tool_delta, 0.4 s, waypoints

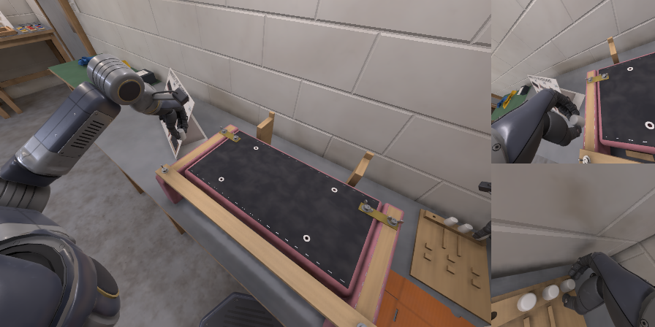R 791 610 228, 0 100 0, 99 0 12, 36, tips 15 21 124, 23 72 125, 6 72 125, -10 40 66, -21 39 60. L -203 356 447, 0 100 0, -16 0 -99, 14, tips 14 -32 124, 23 -62 125, 6 -59 125, -10 -43 56, -22 -42 51. Base. Camera 659, 0 75 67, 100 0 0

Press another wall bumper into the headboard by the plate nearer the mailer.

R500500505500500500499t500502500i500498500m500498500r500500500l500500500 L500500500500500500487t503484495i498512496m500504498r500500500l501500500 B500500500
